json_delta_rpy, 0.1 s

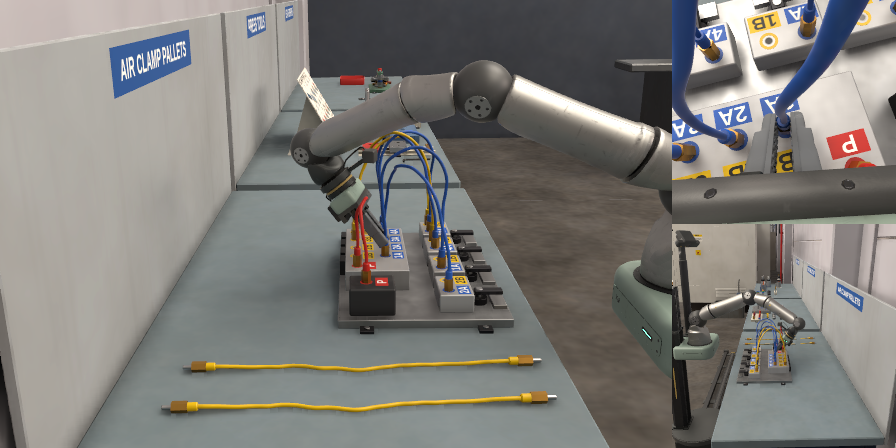R 548 -185 91, -61 10 -79, 17 99 0, 11. Base. Camera 587 1189 552, 3 -95 -30, -100 -3 -2

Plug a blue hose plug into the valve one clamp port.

{"arm": {"grip": 0.29}}
